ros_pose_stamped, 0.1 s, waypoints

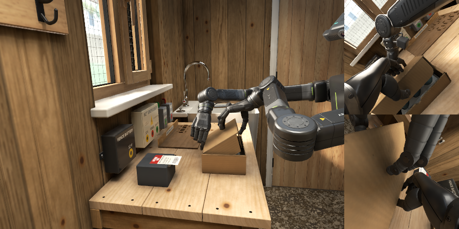R 632 22 864, 17 0 -99, -2 100 0, 12, tips 15 27 124, 15 67 126, 6 43 74, -10 40 66, -21 39 60. L 511 15 937, 24 1 -97, -94 24 -23, 56, tips 16 -10 124, 21 -81 125, 4 -81 125, -12 -82 122, -27 -84 109. Base. Camera 513 968 1209, 24 -95 -21, -97 -24 -5
right_pose: {position: {x: 0.6315, y: 0.0219, z: 0.8640}, orientation: {x: -0.010, y: 0.996, z: 0.001, w: 0.085}}
right_gripper: {position: 0.0124}
right_thumb: {thumb_x: 0.0148, thumb_y: 0.0275, thumb_z: 0.1243}
right_index: {index_x: 0.0152, index_y: 0.0666, index_z: 0.1257}
right_middle: {middle_x: 0.0062, middle_y: 0.0431, middle_z: 0.0741}
right_ring: {ring_x: -0.0098, ring_y: 0.0402, ring_z: 0.0662}
right_little: {little_x: -0.0211, little_y: 0.0390, little_z: 0.0595}
left_pose: {position: {x: 0.5113, y: 0.0150, z: 0.9370}, orientation: {x: -0.612, y: 0.782, z: -0.071, w: 0.095}}
left_gripper: {position: 0.0559}
left_thumb: {thumb_x: 0.0156, thumb_y: -0.0105, thumb_z: 0.1241}
left_index: {index_x: 0.0209, index_y: -0.0813, index_z: 0.1253}
left_middle: {middle_x: 0.0041, middle_y: -0.0815, middle_z: 0.1251}
left_ring: {ring_x: -0.0124, ring_y: -0.0821, ring_z: 0.1217}
left_little: {little_x: -0.0272, little_y: -0.0836, little_z: 0.1091}
base: {forward: 0.0000, left: 0.0000, turn_left: 0.000}

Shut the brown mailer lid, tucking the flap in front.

right_pose: {position: {x: 0.6315, y: 0.0212, z: 0.8629}, orientation: {x: -0.010, y: 0.996, z: 0.001, w: 0.086}}
right_gripper: {position: 0.0125}
right_thumb: {thumb_x: 0.0153, thumb_y: 0.0273, thumb_z: 0.1244}
right_index: {index_x: 0.0152, index_y: 0.0656, index_z: 0.1248}
right_middle: {middle_x: 0.0066, middle_y: 0.0434, middle_z: 0.0737}
right_ring: {ring_x: -0.0098, ring_y: 0.0404, ring_z: 0.0653}
right_little: {little_x: -0.0209, little_y: 0.0389, little_z: 0.0596}
left_pose: {position: {x: 0.5147, y: 0.0164, z: 0.9308}, orientation: {x: -0.612, y: 0.781, z: -0.075, w: 0.098}}
left_gripper: {position: 0.0409}
left_thumb: {thumb_x: 0.0151, thumb_y: -0.0146, thumb_z: 0.1241}
left_index: {index_x: 0.0209, index_y: -0.0812, index_z: 0.1253}
left_middle: {middle_x: 0.0042, middle_y: -0.0810, middle_z: 0.1246}
left_little: {little_x: -0.0272, little_y: -0.0838, little_z: 0.1091}
base: {forward: 0.0003, left: -0.0007, turn_left: 0.000}
